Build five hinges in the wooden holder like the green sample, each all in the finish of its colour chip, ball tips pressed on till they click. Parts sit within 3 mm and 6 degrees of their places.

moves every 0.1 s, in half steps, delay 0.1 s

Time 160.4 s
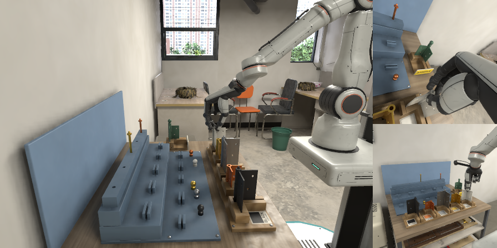C517 R533574481495600503427494568007t521551676i534579678m508578677r486561579l469559572e649453458

R494448501500494500500t501491501i500509500m501510501r500497508l500499506
R468442495498482500500t500496501r500498505l502497506
R439454489498468498500t500501501r500498509l501499508
R415468488500462498500r500499507
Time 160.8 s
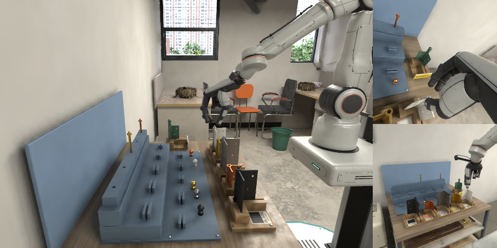C517 R530566480495600502423495563029t521540677i534590678m509591678r486559586l469557578e652453458

R405478485500462500500r500499506l500501504
R403484483498462502500l500500502
R405486484498462502500r500500502
R405484485500464502500
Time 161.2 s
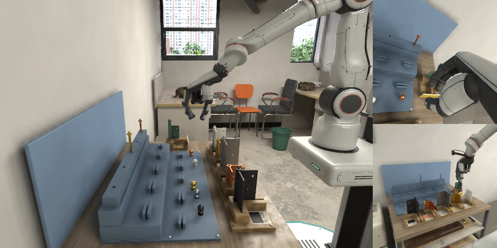C517 R513561477497600501409497542027t521542677i534590678m509591678r486557593l470556583e639454459

R407484486500464502500
R407486486498464502500
R405486484498464502500
R405486484497462503500
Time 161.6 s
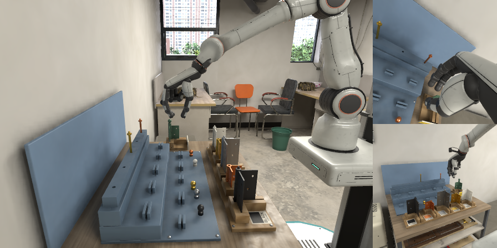C517 R490558473498600500401498512027t522542677i534590678m509591678r486557594l469555584e621458462

R405486484497462503500
R405486484498464502500
R406488482496464501500
R419502485496466501500
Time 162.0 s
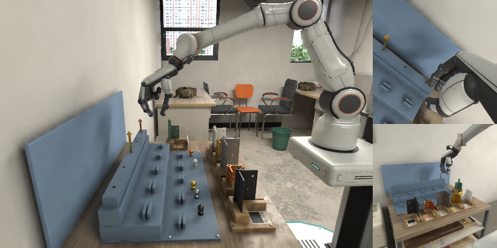C517 R469555469500600499401499484027t522542677i534590678m509591678r486557594l469555584e601467465

R439520489497470503500
R467536493497482503500
R490540498
R502528500
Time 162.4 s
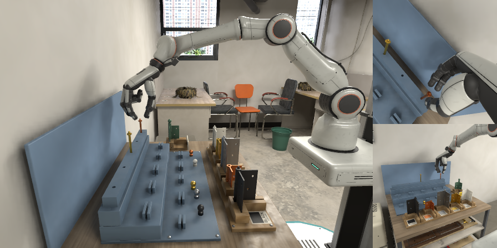C517 R455558466500600498407499463027t522542677i534591678m509591678r486557594l469555584e586480468

R504510501
hold
hold
hold
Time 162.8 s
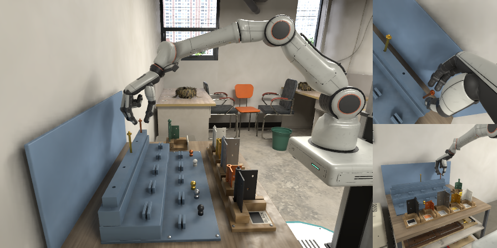C517 R455562466499600497407498463027t522542677i534591678m509591678r486557594l469555584e586480468

hold
hold
hold
R502498498
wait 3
R504496501t500506500i500495500m500495500
R504496501498500502500
R503496503t500506500i500495500m500495500
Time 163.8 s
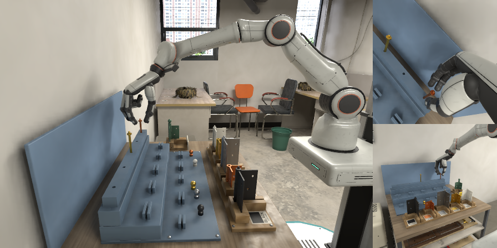C517 R455562466499600497407498463027t522543677i534590678m509591678r486557594l469555584e586480468

R505500503498500502500t500506500i500495500m500494500
Rt500505500i500495500m500495500
R502498500t500505500i499495500m500494500
Rt500506500i499495500m500494500
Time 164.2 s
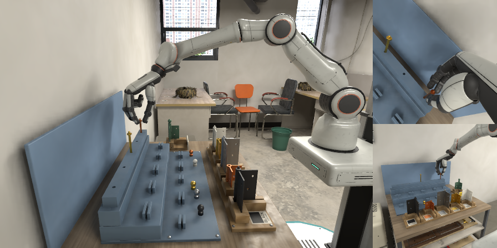C517 R456562466498600495407497463010t522551677i534583678m509582678r486557594l469555584e586479469

R502498500t499501500i500495500m500499500
Rt500504498i500498499m500498498
Rt500510496i499497498m500496497r500500497l501501498
Rt501516494i498496497m499493496r500500496l501501496
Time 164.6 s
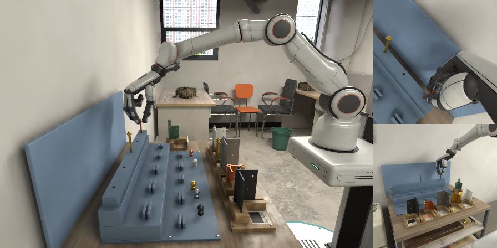C517 R456562466498600495407497463006t521552678i534579678m509580679r486557594l469555584e586479469

Rt501517495i498494498m499492497r500500496
Rt501515495r500500496l501501496
R502496500i499493498r500500496l501501496
R502488500t501513496i498491497r500500496
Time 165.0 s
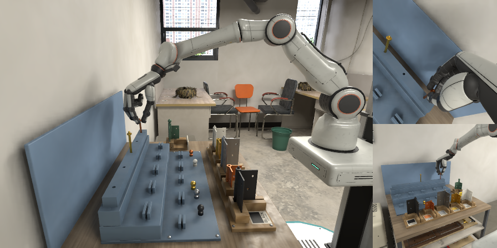C517 R456562466498600495407497463003t522556676i534580678m508579678r486557589l470556580e586479469

R502480500r499501496l500501497
R502472500r499501496l500501497
R502464500
R507454497500504500500r500501496l500501497
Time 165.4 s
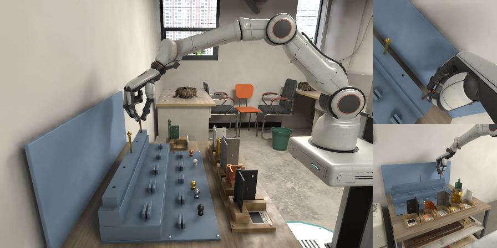C517 R456559466498600495407497463002t522555676i534580678m508578678r486558584l470558576e587479469

R517448489500512500500
R544462469502520500500
R569482447502528500500r500502498l500501499
R584496434502530500500
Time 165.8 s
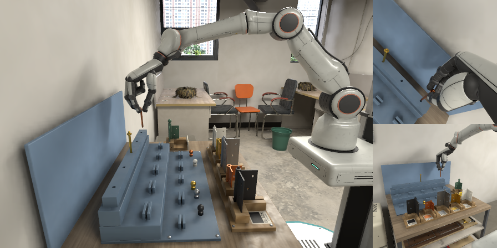C517 R460550464498600496404496471002t522555676i533580678m508578678r486559581l469559573e593473466

R586500433502532500500
R581502438502530500500
R576502441502528500500
R573502444502526498500
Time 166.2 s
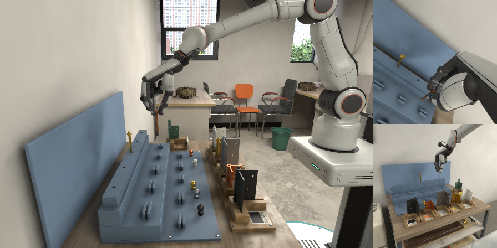C517 R477550450495600497400495495002t522555676i533580678m508578678r486560579l469560572e613460458

R573502444503526497500
R578504441503528497500
R581504438502530498500
R583502436502530498500
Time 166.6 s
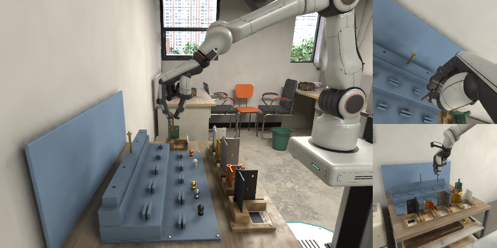C517 R493550438495600499401495516002t522555676i533580678m508578678r486560579l469560572e627456454

R586502435502532498500
R586502435500532498500
R585504437501532496500
R585504437501532496500
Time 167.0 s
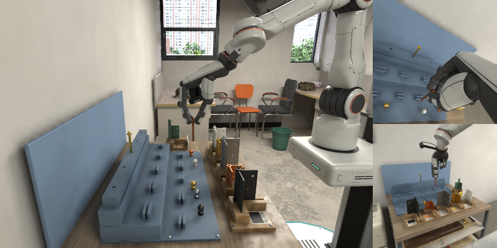C517 R511551425493600501408494539002t522555676i533580678m508578678r486560579l469560572e638454453

R583506436501532496500
R576506443501528496500
R562506452501522496500
R544510467501518496500
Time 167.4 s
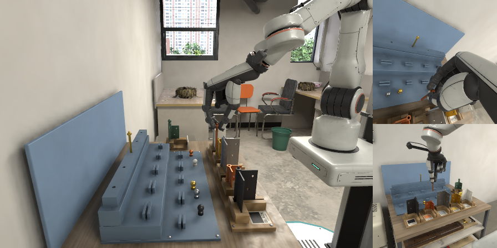C517 R528552411493600503420493559002t522555676i533580678m508578678r486560579l469560572e640454452

R529524480501514496500
R517528489501510496500
R507518495
hold
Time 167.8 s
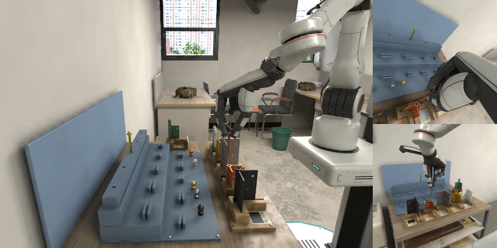C517 R535556406494600505427493568002t522555676i533580678m508578678r486560579l469560572e638454449

R501498504498500498500
hold
R502498502
hold
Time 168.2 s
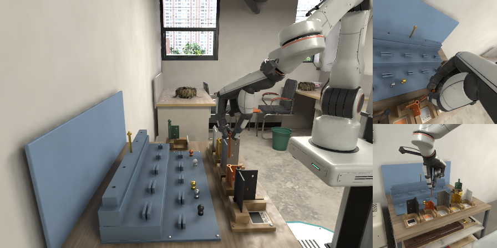C517 R536556406495600504427494568002t522555676i533580678m508578678r486560579l469560572e638454448

hold
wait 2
R502508502500500502500
R504514501
R506518501497500503500
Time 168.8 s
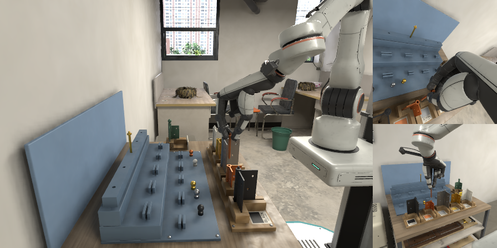C517 R536557406495600504427494568002t522555676i533580678m508578678r486560579l469560572e637454448

R504516501497500505500
R504514501
R502512500
R500510502
